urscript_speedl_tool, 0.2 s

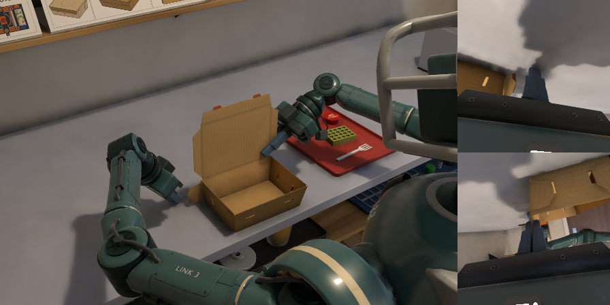R 86 706 1089, -72 53 -45, 53 0 -84, 1. L -118 772 996, 38 84 39, -73 1 68, 0. Base. Camera 789, 0 55 84, 100 0 0

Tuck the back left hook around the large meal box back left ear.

speedl(in_tool([0.000, 0.000, 0.000, 0.00, 0.00, 0.00]), a=5) # right
rq_move(254) # right
speedl(in_tool([-0.048, -0.060, 0.013, 0.21, 0.00, 0.32]), a=5) # left
rq_move(255) # left
set_base([0.000, 0.000, 0.00])
